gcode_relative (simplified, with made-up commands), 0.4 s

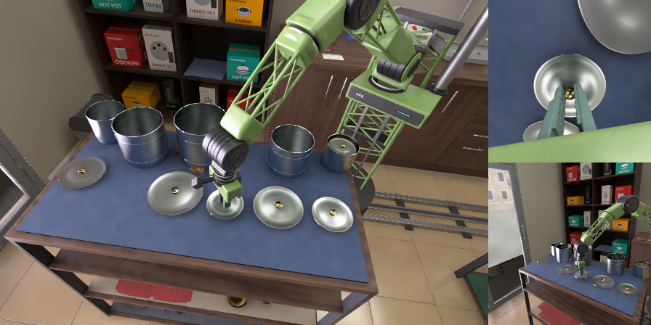R 1028 -118 929, 0 0 -100, -30 -95 0, 16. Base. Camera 1360 205 1610, -54 -43 -72, -66 74 6

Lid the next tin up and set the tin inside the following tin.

G91 G1 X-49.1 Y16.7 Z68.1 A0.0 B0.0 C0.0 S0.1
